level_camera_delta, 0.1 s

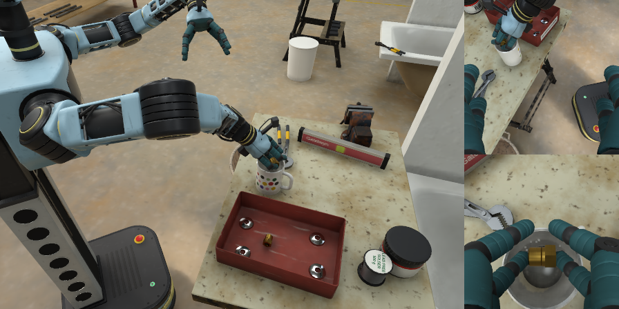R 129 643 699, 65 74 18, 26 0 -97, 12, tips 19 -14 131, 19 14 131, -19 19 132, -19 -20 133. L -83 408 923, 19 63 -75, -97 4 -22, 112, tips 19 66 131, 19 -66 131, -19 -66 131, -19 66 131. Camera 1546, -1 67 74, 100 1 0

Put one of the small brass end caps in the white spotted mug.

R500502500500500500499t500500500i500500500m500467483r500534482 L500500500
